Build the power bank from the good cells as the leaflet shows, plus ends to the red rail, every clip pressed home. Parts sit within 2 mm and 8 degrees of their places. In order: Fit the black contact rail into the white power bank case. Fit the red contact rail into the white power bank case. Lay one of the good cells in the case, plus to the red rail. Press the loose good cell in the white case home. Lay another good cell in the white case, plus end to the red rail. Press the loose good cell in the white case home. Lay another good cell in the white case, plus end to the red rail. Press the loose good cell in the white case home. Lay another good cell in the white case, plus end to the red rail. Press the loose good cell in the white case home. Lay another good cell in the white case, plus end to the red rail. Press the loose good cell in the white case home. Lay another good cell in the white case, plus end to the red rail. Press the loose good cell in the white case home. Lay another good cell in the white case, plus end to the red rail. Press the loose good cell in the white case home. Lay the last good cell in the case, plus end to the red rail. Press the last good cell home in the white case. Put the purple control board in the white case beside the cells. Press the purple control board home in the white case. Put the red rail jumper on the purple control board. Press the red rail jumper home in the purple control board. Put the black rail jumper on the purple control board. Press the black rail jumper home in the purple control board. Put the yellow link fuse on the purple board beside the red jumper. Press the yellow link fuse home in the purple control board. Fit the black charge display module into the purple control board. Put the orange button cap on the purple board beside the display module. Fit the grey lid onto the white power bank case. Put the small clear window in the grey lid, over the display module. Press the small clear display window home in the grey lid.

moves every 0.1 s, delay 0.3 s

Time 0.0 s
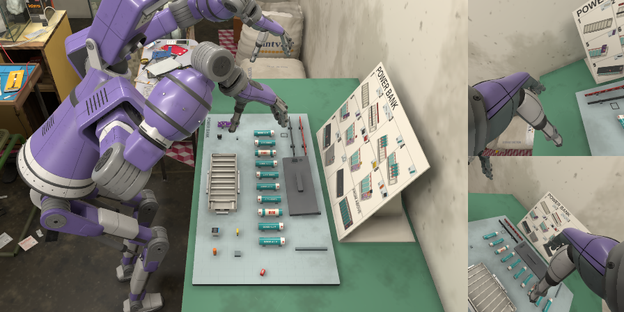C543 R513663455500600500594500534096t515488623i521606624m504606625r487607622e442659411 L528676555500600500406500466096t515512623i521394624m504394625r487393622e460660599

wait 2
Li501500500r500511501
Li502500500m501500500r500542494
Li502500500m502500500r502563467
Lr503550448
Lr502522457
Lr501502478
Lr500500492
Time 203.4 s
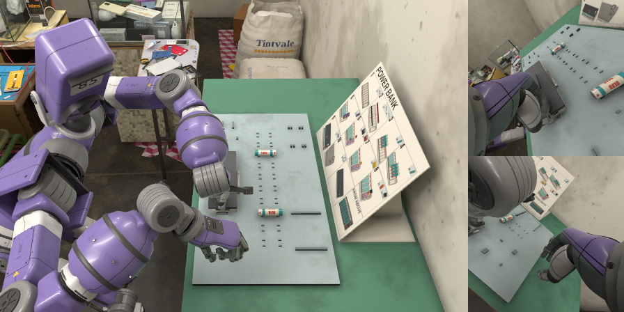C543 R493697386501600500599499517026t515527624i524567625m506567626r490540566e412676341 L492721443500600500499500400000t517460605i519449606m507456571r490460563e464663485

Lm500500497r500499497
Lm500500497
Lm500499498
Lm500499498r500499499
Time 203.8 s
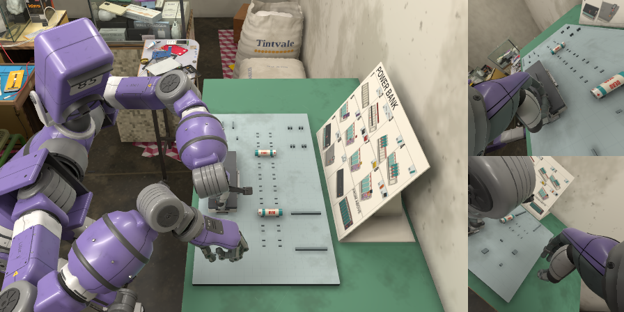C543 R493697386501600500599499517026t515527624i524567625m506567626r490540566e412676341 L491721443501600500499500400000t518460605i522450606m507456566r490459559e464663485

L501508500t501491497i499507497m500499499
L501501500t501486493i500511494
L501491500t502486493e496490499
L500475500t501495500i500504499m500501503r500501502e490477497
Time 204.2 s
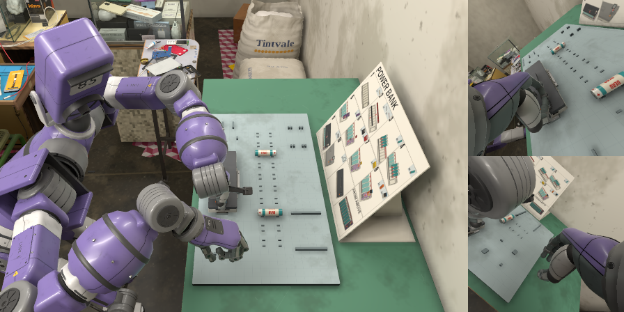C543 R493697386501600500599499517026t515527624i524567625m506567626r490540566e412676341 L491721443501600500499500400000t518460605i522450606m507455563r490458556e464663485

L500463502500502500500t499514508i497483507m500501506r500502506e486468500
L501465515500509501500t496527510i495471509m500502508r500503507e494471519
L503474531500517501500t497529507i495469507m500501508r500502507e505479541
L505484545500525500500t499518502m500500506r500500505e508482560
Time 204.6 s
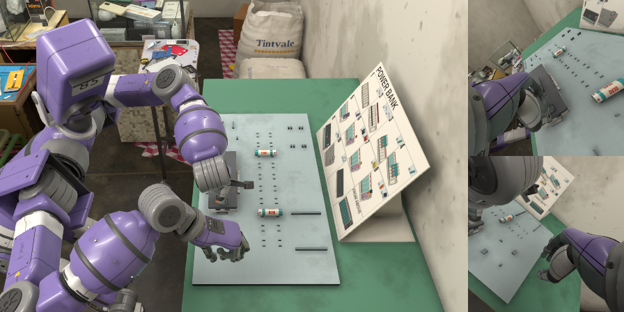C543 R494697386501600500599499517026t515527624i524567625m506567626r490540566e412677341 L492714444500600500498500400000t517460607i520450608m507456565r490458557e462658484

L504492552500530500500t501508500i499492500e503481568
L503496553500531500500t500503500e497485571
L503497554500532501500e492491573
L504497555500533501500t500501500e486498577
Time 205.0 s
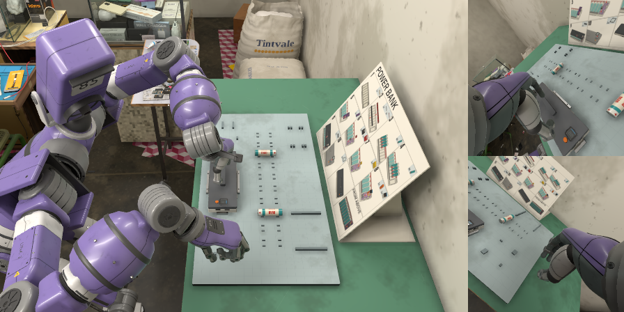C543 R494697386501600500599499517026t515527624i524567625m506567626r490540566e412677341 L493704458500600500469500405036t514489615i515417616m507457574r490460566e462647500

L504497554500532500500e480506576
L503497555500532500500
L503497554500532501500e471531577
L504497555500532500500e466545574
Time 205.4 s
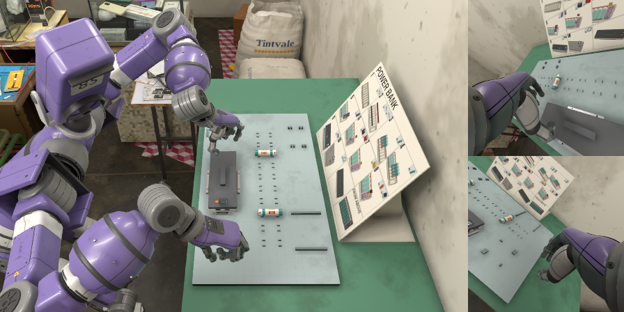C543 R494697386501600500599499517026t515527624i524567625m506567626r490540566e412676341 L494703482500600500427500431040t515491615i515416616m507457575r490460566e459643533

L505498554500530500500
L504497550501528500500
L503497545501526500500
L502498536500521500500
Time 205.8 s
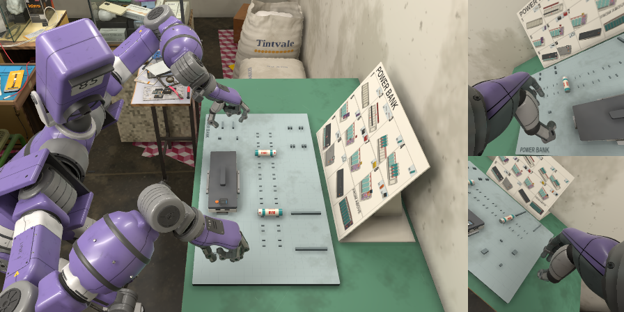C543 R494697386501600500599499517026t515527624i524567625m506567626r490540566e412677341 L496701506500600499404500473040t515491615i515416616m507457575r490460566e445656566

L503498529500517500500
L502499519500512500500
L501500512500508500500
L500500506
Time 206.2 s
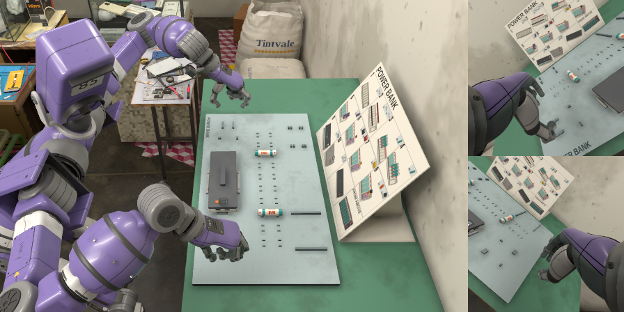C543 R493697386501600500599499517026t515527624i524567625m506567626r490540566e412677341 L497700522500600500400500505040t515491615i515416616m507457575r490460566e428668583

L500500502
L500500500500500500500
hold
hold
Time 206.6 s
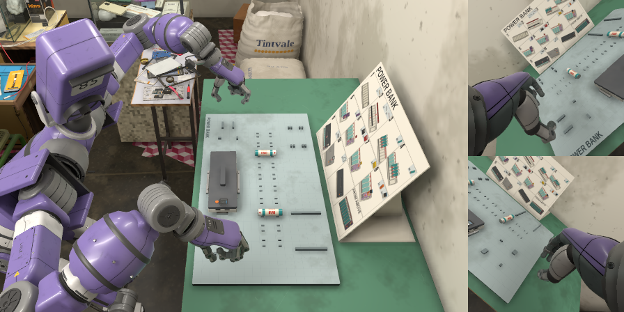C543 R494697386501600500599499517026t515527624i524567625m506567626r490540566e412677341 L497700528500600500402500518040t515491615i515416616m507457575r490460566e423671586

hold
hold
hold
hold
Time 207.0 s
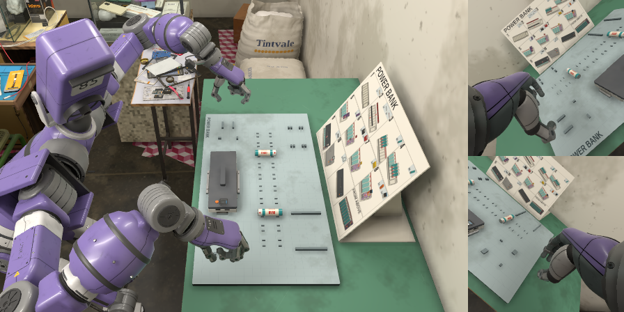C543 R494697386501600500599499517026t515527624i524567625m506567626r490540566e412677341 L497700528500600500402500518040t515491615i515416616m507457575r490460566e423671586

hold
hold
hold
hold
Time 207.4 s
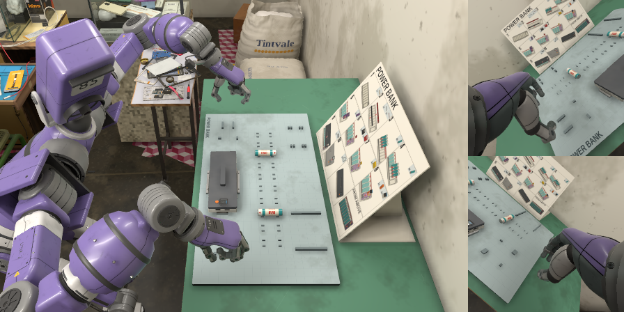C543 R494697386501600500599499517026t515527624i524567625m506567626r490540566e412677341 L497700528500600500402500518040t515491615i515416616m507457575r490460566e423671586

done
